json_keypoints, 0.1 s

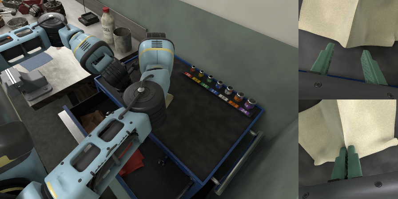R 586 2 203, 0 0 -100, 0 100 0, 2. L 480 0 187, 41 0 -91, -2 -100 -1, 49. Base. Camera 188 -381 761, 44 45 -78, 73 -69 1
{"right": {"points": [585.1, 1.8, 323.1, 585.5, -9.3, 203.1, 585.6, 12.8, 203.1]}, "left": {"points": [431.4, 0.2, 296.3, 479.7, -34.4, 186.5, 481.1, 34.4, 186.9]}, "base": [0.0, 0.0, 0.000]}

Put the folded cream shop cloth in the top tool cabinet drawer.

{"right": {"points": [585.4, 1.8, 322.8, 585.5, -8.2, 202.8, 585.6, 11.8, 202.8]}, "left": {"points": [437.5, 2.3, 297.3, 485.8, -30.4, 187.5, 487.0, 34.4, 187.9]}, "base": [-0.1, 0.0, 0.000]}
